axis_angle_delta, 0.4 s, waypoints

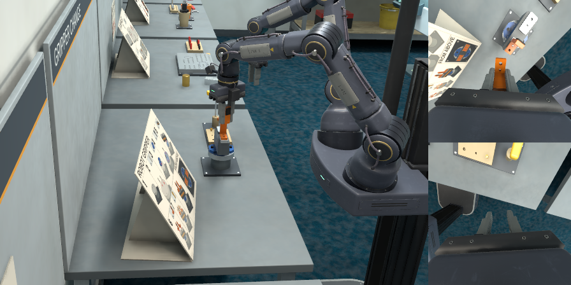R 317 -500 206, 0 0 -100, 36 -93 0, 32. L 489 -60 229, 0 0 -100, -87 -50 0, 21. Base. Camera 734 1535 921, -12 -89 -43, -99 11 5

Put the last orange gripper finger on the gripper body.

right position: 0.0 0.0 0.0
left position: -0.5 -9.0 3.1; rotation: -0.01 -0.01 -1.00 23.6; gripper: 0.1
base: 0.0 0.0 0.0
